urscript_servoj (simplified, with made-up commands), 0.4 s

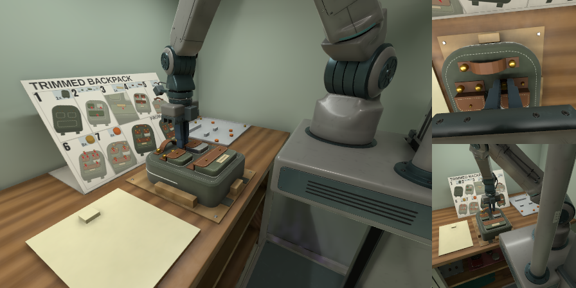R joints -63 43 -48 121 52 40 -22, 451 176 91, 0 0 -100, 2 -100 0, 11. Torso joints 554. Base. Camera 94 587 324, 46 -79 -40, -86 -52 3
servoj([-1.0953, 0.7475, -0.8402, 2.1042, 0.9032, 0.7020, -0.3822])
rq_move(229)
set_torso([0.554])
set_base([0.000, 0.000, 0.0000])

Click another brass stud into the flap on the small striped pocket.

servoj([-1.0950, 0.7473, -0.8393, 2.1042, 0.9029, 0.7012, -0.3819])
rq_move(194)
set_base([0.000, 0.000, 0.0001])
